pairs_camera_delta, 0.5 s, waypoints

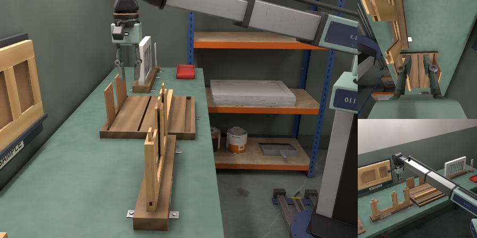R -135 -124 905, 0 93 37, -100 -1 3, 29. Base. Camera 441, 0 -93 -38

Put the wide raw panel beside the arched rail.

position x=-55 y=-49 z=+207 rotation rx=+0.2 ry=+0.0 rz=+0.1 | base forward=+0 left=+0 turn_left=+0.0
